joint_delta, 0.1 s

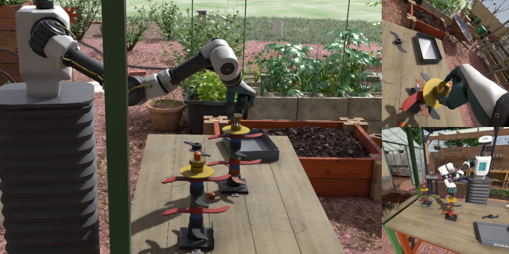R joints 56 25 65 47 -99 -46, 609 -361 254, 0 0 -100, 71 71 0, 21, tips 14 22 124, 15 71 125, 7 45 63, -10 42 56, -22 42 51. Torso joints 448. Base. Camera 190 -2082 788, 15 94 -31, 99 -15 1

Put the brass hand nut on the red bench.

R502501502501497502485t503521495i502479494m500500501r500500500l500500500 B500500500
